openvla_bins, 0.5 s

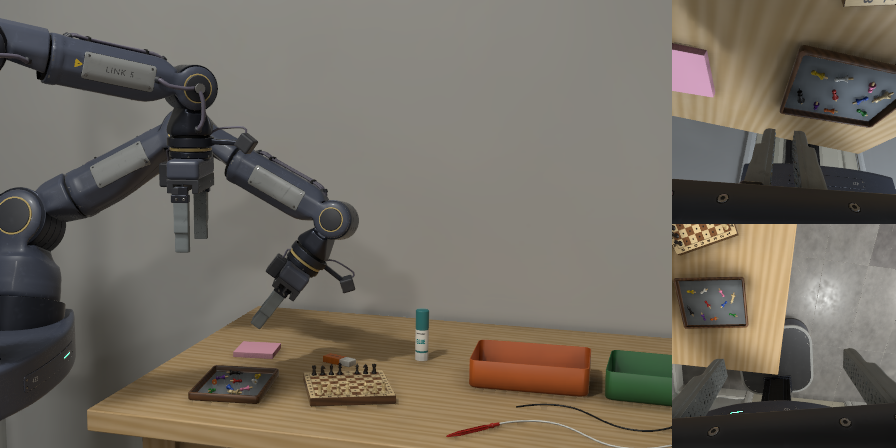R -217 20 1540, -1 99 15, -9 15 -98, 110. L -135 168 1810, -61 78 14, -2 16 -99, 16. Camera 1347, 0 -99 -15

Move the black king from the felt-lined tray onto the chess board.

128 128 128 128 128 128 255 121 164 117 129 119 164 37
